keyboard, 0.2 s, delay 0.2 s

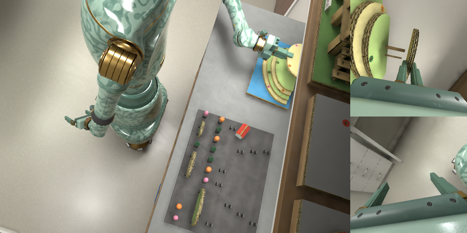R -370 1455 524, -68 53 50, 73 47 49, 110. L 599 959 649, 93 0 -38, 0 -100 -1, 11. Base. Camera 1945, 11 93 35, 99 -11 0

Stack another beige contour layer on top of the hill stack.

L> f6 x2
